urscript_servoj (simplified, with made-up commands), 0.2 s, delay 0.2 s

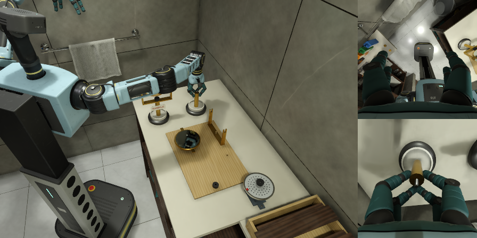R joints 97 55 -113 52 -77 79 56, 545 -500 108, -1 -1 -100, -49 87 -1, 18, tips 19 -18 130, 19 16 130, -19 3 129, -19 -6 129. L joints 145 7 -131 40 -34 115 -64, 490 149 514, 0 0 -100, 0 -100 0, 112, tips 19 66 131, 19 -66 131, -19 -66 131, -19 66 131. Torso joints 733. Base. Camera -524 -781 986, 67 24 -70, 33 -94 -1
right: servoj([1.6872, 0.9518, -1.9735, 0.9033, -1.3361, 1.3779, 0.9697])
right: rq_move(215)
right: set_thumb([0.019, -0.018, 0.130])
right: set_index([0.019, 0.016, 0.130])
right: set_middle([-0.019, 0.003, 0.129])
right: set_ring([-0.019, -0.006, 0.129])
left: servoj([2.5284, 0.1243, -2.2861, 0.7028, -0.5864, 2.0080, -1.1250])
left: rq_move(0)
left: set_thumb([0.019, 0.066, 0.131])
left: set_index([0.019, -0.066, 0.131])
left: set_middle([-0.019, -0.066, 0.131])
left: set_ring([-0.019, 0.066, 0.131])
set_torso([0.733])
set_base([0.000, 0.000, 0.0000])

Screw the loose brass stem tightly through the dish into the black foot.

right: servoj([1.6962, 0.9288, -2.0371, 0.8605, -1.2685, 1.3491, 1.0977])
right: rq_move(248)
right: set_thumb([0.019, 0.009, 0.117])
right: set_index([0.019, -0.021, 0.106])
right: set_middle([-0.019, -0.030, 0.103])
right: set_ring([-0.019, 0.027, 0.104])
left: servoj([2.5155, 0.1072, -2.2868, 0.6652, -0.5883, 2.0233, -1.1353])
set_torso([0.731])
set_base([0.000, 0.000, 0.0006])
